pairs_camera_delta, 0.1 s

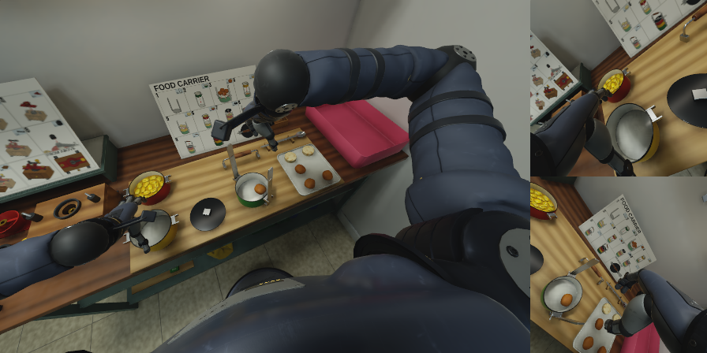R 0 -98 455, 25 45 86, -54 -67 51, 60, tips 14 10 125, 24 84 125, 6 84 125, -10 41 65, -22 39 59. L -355 145 530, 1 57 82, 44 74 -51, 96, tips 15 35 108, 21 -128 109, 4 -129 110, -12 -129 106, -30 -122 87. Head -19 56. Camera 617, 0 -56 -83

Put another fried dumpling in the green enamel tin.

R: position x=+25 y=-5 z=+3 rotation rx=-5.0 ry=-7.8 rz=-2.6 grip=+2 thumb thumb_x=+0 thumb_y=-1 thumb_z=+0 index index_x=+0 index_y=+1 index_z=+0 middle middle_x=+0 middle_y=+1 middle_z=+0 ring ring_x=+0 ring_y=+0 ring_z=+1 little little_x=+0 little_y=+1 little_z=+0 | L: position x=+0 y=-1 z=+0 rotation rx=+0.0 ry=-0.1 rz=+0.0 thumb thumb_x=+0 thumb_y=+0 thumb_z=+1 index index_x=+0 index_y=+0 index_z=+0 middle middle_x=+0 middle_y=+0 middle_z=+0 ring ring_x=+0 ring_y=+0 ring_z=+0 little little_x=+0 little_y=-1 little_z=-2
